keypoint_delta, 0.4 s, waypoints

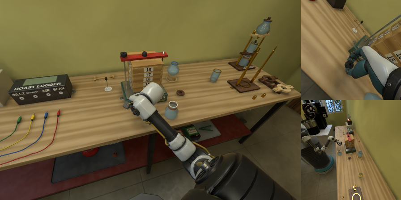R -45 540 471, 0 100 0, -56 0 83, 24, tips 15 28 124, 24 67 125, 7 67 125, -10 42 57, -22 41 51. Base. Head -42 40. Camera 602, 4 69 72, 100 -6 0

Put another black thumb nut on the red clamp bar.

R518419521490500511509500488t501514496i499492498m500492497r499501499l500500501 B500500500
